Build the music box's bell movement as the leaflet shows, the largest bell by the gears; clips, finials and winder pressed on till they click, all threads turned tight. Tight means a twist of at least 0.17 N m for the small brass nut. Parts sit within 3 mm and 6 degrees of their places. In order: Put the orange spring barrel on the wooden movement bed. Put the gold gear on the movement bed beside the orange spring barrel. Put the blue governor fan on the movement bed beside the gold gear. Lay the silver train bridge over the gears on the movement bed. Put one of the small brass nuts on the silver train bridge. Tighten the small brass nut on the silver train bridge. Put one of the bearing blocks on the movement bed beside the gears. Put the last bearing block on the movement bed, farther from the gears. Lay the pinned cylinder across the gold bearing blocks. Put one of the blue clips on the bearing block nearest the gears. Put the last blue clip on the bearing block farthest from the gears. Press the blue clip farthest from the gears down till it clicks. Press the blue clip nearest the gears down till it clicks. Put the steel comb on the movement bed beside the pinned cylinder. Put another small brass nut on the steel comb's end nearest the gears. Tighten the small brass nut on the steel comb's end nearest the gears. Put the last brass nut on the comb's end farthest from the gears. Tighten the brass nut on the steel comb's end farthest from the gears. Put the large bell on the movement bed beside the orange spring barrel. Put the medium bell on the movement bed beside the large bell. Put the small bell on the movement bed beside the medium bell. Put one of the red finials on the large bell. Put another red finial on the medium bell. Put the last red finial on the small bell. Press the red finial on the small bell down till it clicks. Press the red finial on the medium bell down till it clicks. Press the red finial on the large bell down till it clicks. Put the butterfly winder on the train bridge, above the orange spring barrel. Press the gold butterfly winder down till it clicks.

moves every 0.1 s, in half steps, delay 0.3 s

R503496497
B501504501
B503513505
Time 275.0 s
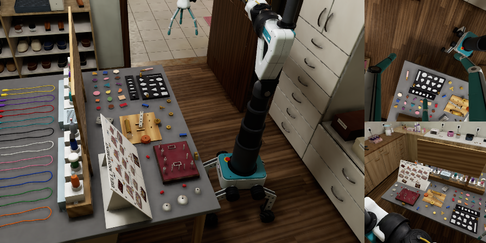C542 R512721707500600500510500401175t500404700i583548700m417548700e595666741

B506525510
R501494487 B510538515
B512548518
B514556521
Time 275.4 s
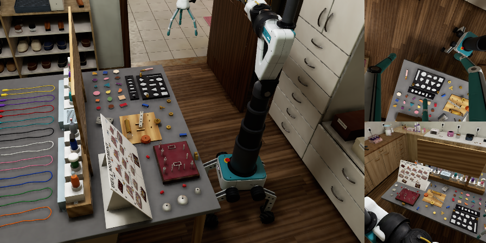C542 R510722704500600499511499401175t500404700i583548700m417548700e594666739

B515560524
B515561524
B514559524
B513555523
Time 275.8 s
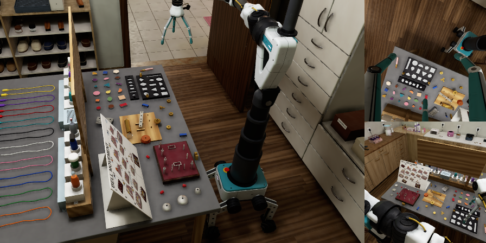C542 R501721673500600500517500401175t500404700i583548700m417548700e582666717

B512548520
B510540516
B508529512
B505517507
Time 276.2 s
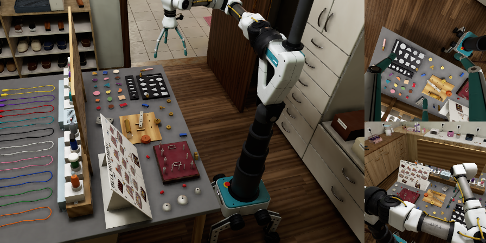C542 R493721638500600501524500403175t500404700i583548700m417548700e572666687

hold
hold
hold
hold
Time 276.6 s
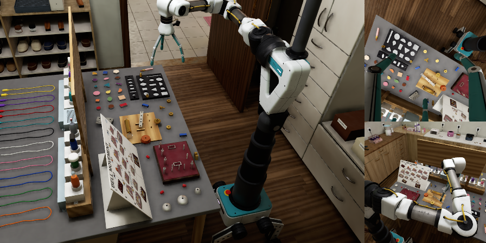C542 R490721623500600501527500404175t500404700i583548700m417548700e567666672

hold
hold
hold
hold
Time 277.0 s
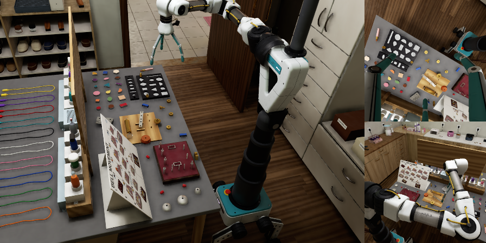C542 R489722626500600500527500404175t500404700i583548700m417548700e567666672

hold
hold
R490500491501498506500t500501500i499499500m501499500
R474502481498496512500t500507500i494497500m506497500
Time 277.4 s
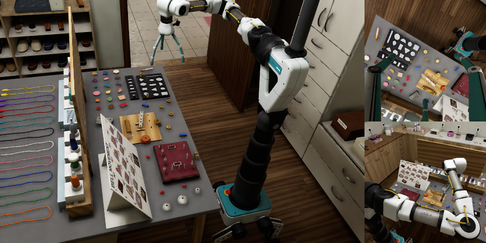C542 R490721624500600500527500404175t500404700i583548700m417548700e566666671

R455504465498492520500t500512500i490494500m510494500
R437504453498490527500t500511500i490495500m510495500
R418500435499484538500t500511500i491495500m509495500
R405494419497480545500t500511500i490495500m509495500
R397482401496474552500t500511500i491494500m509494500
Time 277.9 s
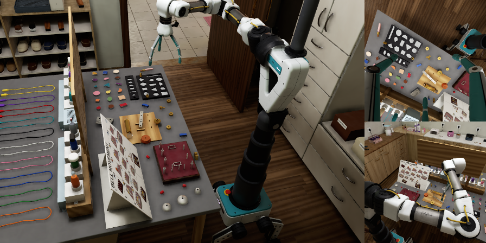C542 R485722622495600499529501404165t500411700i577544700m423544700e565667671

R395470386494468557500t500511500i491494500m509494500
R404458371495462559500t500511500i491494500m509494500
R415446362495458559500t500511500i490495500m510495500
R433436353496454558500t500511500i490495500m510495500
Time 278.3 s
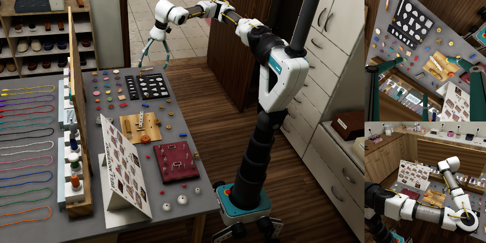C542 R470722611475597497537507407140t500424700i566538700m434539700e558670668

R448430348496450558500t500511500i490495500m510495500e466520477
R471426341498448557500t500511500i490494500m510494500
R490422339499444555500t500511500i490494500m510494500
R515426337501440554500t500512500i490494500m510494500
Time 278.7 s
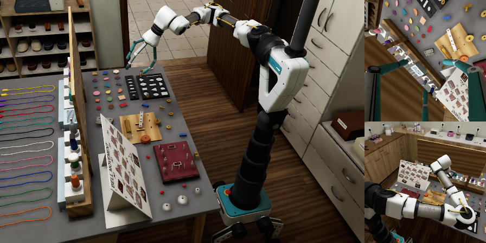C542 R450713585444581483555521419108t500440700i553531700m447531700e550675663

R536432339502438551500t500512500i490494500m510494500
R556442350504438546500t500504500i496497500m504497500
R568450364505440542500t500510498i487493498m513493498
R577462380507444536500t500503500i498499500m502499500
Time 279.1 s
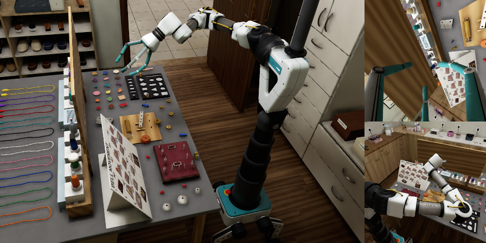C542 R445699556430560462568541440080t500455700i540523700m459523700e542679658

R581472398507448532500t500504499i495497499m505497499
R571482422508458523500t500499501i502501501m499501501
R554490449504470516500
R533496471
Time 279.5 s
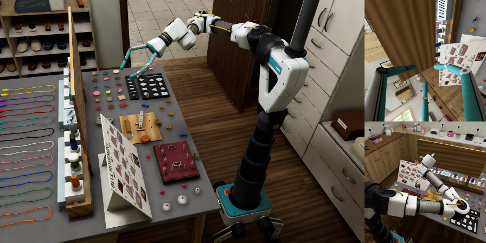C542 R455689530434544439572561467055t500466699i529517699m471517699e538683654

R516498487502492504500
hold
hold
hold
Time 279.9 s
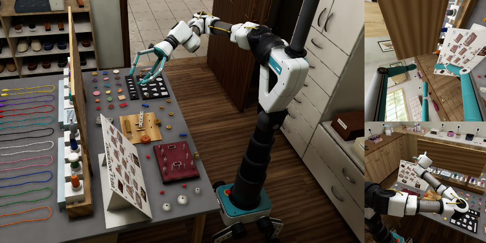C542 R466687519443540428569570483058t500465700i531518700m470518700e537684653

hold
hold
R505496496
R507496495
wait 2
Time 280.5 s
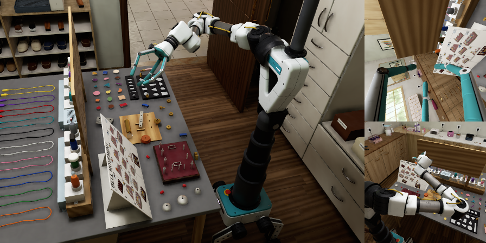C542 R466687519444540427569570485058t500465700i531518700m470518700e537683653

hold
R503496497
R500492496499500503500e505488507
R494480492496498506500
R486462487492498512500
R476442480487496521500e497490497
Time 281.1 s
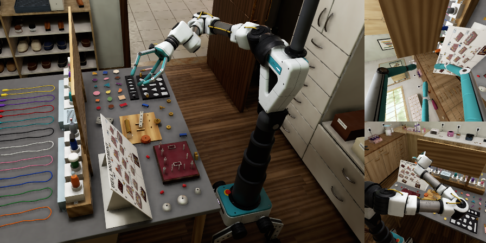C542 R467686518444540427569570485058t500465700i531518700m470518700e537683653

R469424474483494527500e494488496
R470408469482490534500e491484493
R474396465482486540500e487486490
R481388460484482548500e483482486
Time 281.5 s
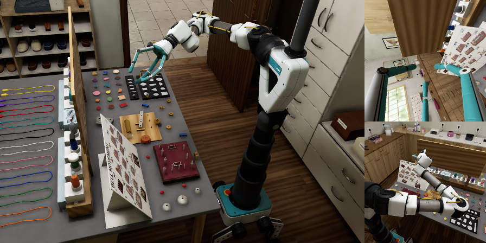C542 R464681516442533425565574483058t500465700i531518700m470518700e536682652

R494386455486476554500e483480486
R509392449489470557500e480478483
R526406443497466560500e479478481
R545430437507460562500e475470476
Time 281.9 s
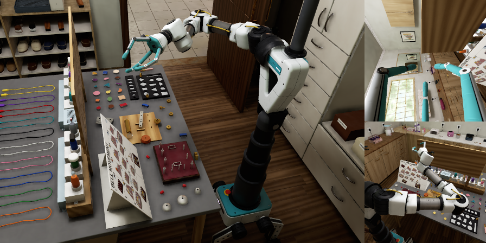C542 R459665511442515420551583479058t500465700i531518700m470518700e533679649

R562458432516454563500e474466474
R577496430529448562500
R587530435538444558500e471460467
R589562445550444555500e470460465
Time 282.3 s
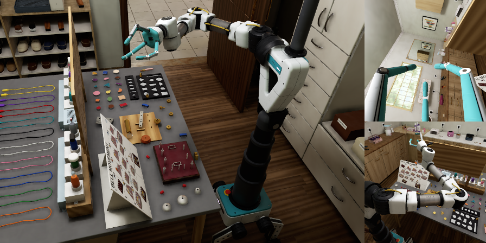C542 R463644501459492409520596483058t500465700i531518700m470518700e528674645

R582600458561444550500e470460461
R568624480569448545500e473450457
R549640507576452540500e477446462
R525644537583458536500e481438460
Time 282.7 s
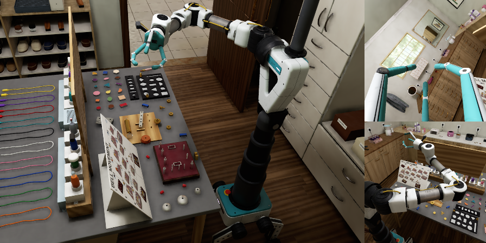C542 R479648489491502400486599503058t500465700i531518700m470518700e523666639

R500642565588466532500e486434462
R477628590588474528500e488438462
R460608610586484524500
R450584623586490522500
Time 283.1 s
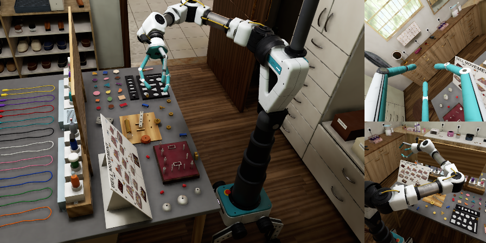C542 R489674489513544411457583534058t500465700i531518700m470518700e518657632

R446560629580496520500
R448536629574502516500
R451518621566506513500
R457504608557508511500
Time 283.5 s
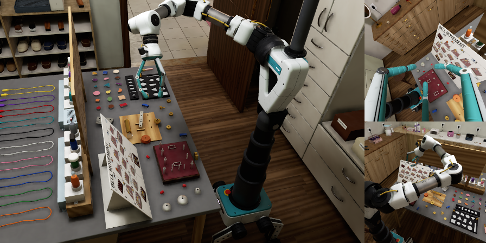C542 R484695506513579440442555560058t500465700i531518700m470518700e517647626

R466494588547508508500
R475490569536506508500
R485490548527506506500e501490491
R494494527
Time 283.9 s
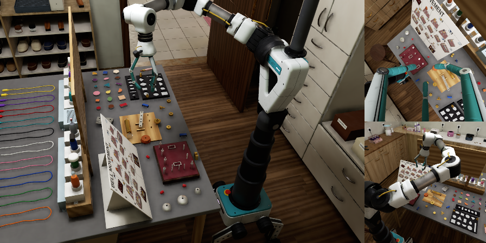C542 R474703531505597478439520576058t500465700i531518700m470518700e517638621

R500494511507502501500
hold
hold
hold
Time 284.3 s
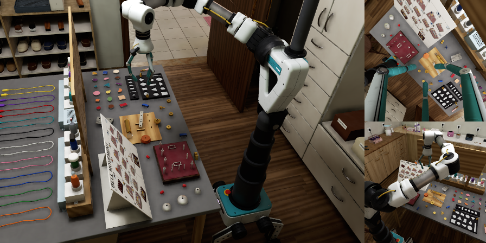C542 R469702544500600499442501581058t500465700i531518700m470518700e518635619

hold
hold
R503502497
R503510497e493530505
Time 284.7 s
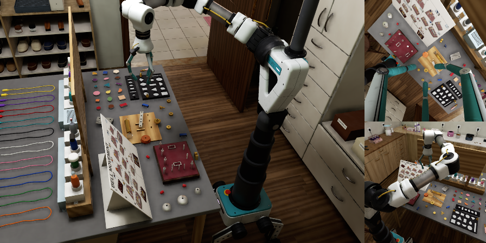C542 R469702545500600500442500581058t500465700i531518700m470518700e518635619

R504520498e492550506
R502532499e490564507
R502540499e492568506
R502550499e491574504
R504560498e489582505
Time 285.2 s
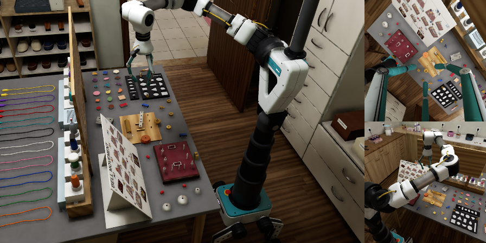C542 R469705545500600500442500581058t500465700i531518700m470518700e517638619

R504558498e491578504
R501554497e491574504
R503548497e493566503
R504546498e493566503
